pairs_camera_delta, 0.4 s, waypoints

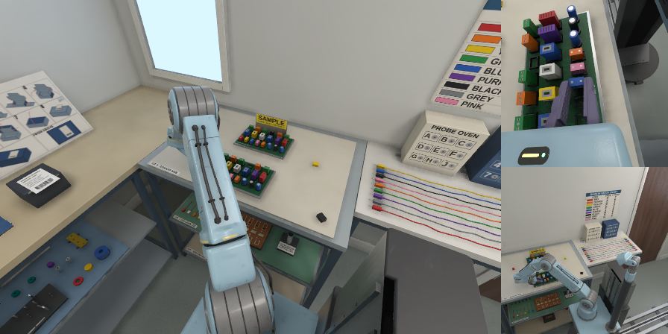R -111 18 823, 75 65 11, -43 61 -67, 21. Base. Head -63 43. Camera 626, 0 -73 -68

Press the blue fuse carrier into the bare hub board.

position x=+0 y=+10 z=+9 rotation rx=+0.1 ry=+0.0 rz=+0.0 grip=-21
